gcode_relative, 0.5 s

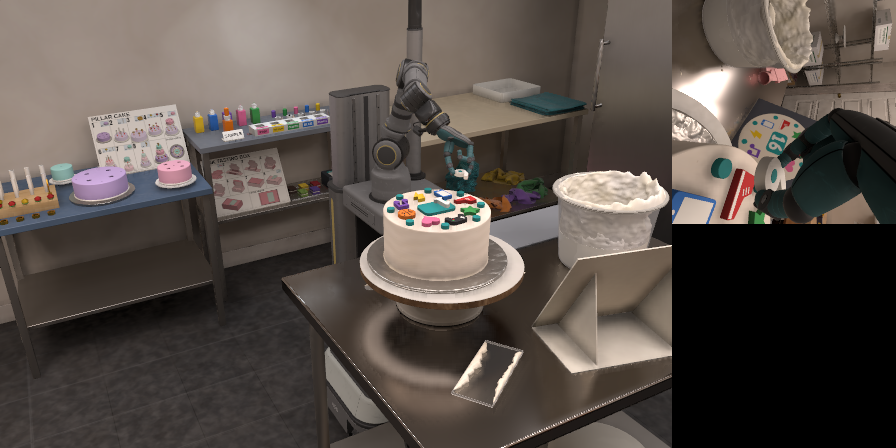R 537 -70 328, 49 -25 -84, 44 90 -1, 16, tips 13 20 104, 12 59 105, 5 38 54. Base. Camera 1787 -978 895, -83 37 -42, 43 90 -4

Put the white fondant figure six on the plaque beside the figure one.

G91 G1 X29.4 Y-91.4 Z-20.2 A0.1 B-0.1 C0.5 S1.0
